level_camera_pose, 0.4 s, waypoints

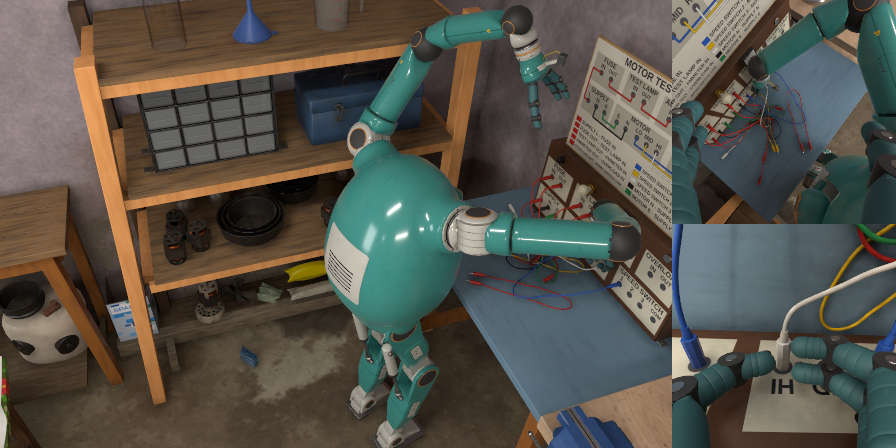R 801 1276 1268, 21 98 8, -39 1 92, 12, tips 0 -16 130, 12 13 130, -12 13 132. L 532 737 1280, 47 85 -24, -60 11 -79, 126, tips 0 75 145, 12 -74 147, -12 -74 147. Base. Camera 1350, 0 66 75, 100 0 0
R700819567521598508461501592012t500500500i500500500m500500500 L633684570547585476440511421126t500500500i500500500m500500500 B500500500

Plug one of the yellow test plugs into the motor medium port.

R688801569514598517426500567020t500496500i500504500m500505499
